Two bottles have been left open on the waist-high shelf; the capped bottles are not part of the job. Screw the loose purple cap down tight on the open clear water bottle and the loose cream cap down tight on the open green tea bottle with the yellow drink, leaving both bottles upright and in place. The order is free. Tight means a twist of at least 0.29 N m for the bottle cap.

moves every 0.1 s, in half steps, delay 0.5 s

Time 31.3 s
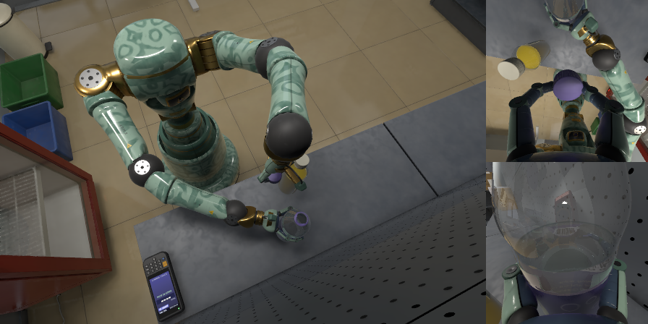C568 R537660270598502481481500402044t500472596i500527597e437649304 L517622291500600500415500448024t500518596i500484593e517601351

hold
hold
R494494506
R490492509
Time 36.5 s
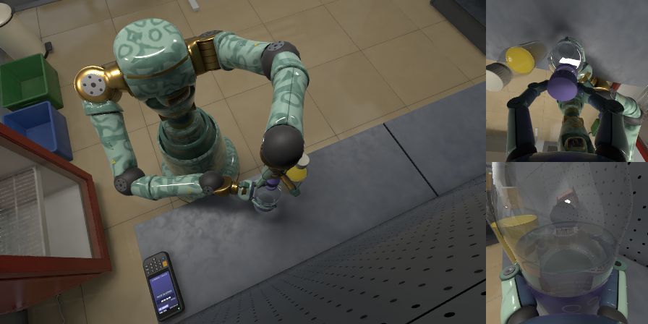C568 R521660290598502481481500402046t500470596i500527597e417671304 L516630291500600500415500448023t500513593i500479595e520605352

R499496503 L498508501
hold
L499498503
L496498501
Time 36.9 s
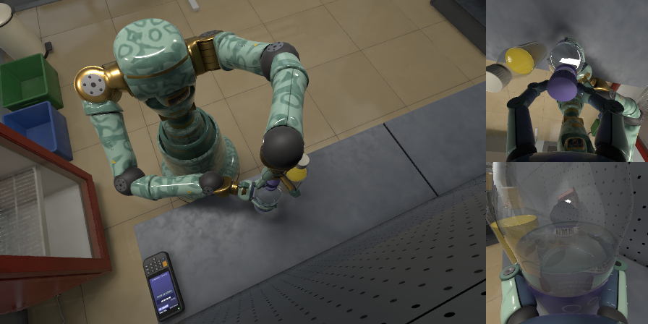C568 R521660290598502481481500402046t500470595i500527597e417671304 L516631290500600500415500448023t500513593i500478595e520605351

L496502501
hold
hold
hold
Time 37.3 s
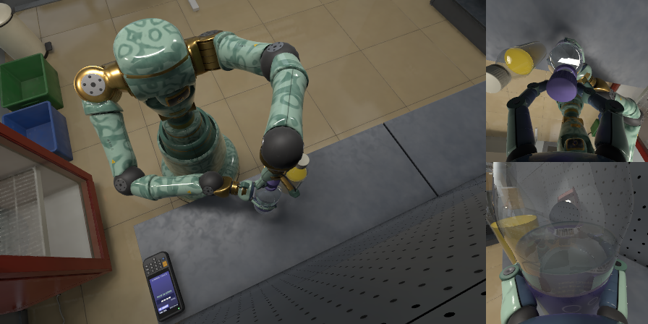C568 R521660290598502481481501402046t500470595i500527597e417671304 L516630290500600500415500448023t500513593i500478595e520605351

hold
L498500501
L496498499
hold
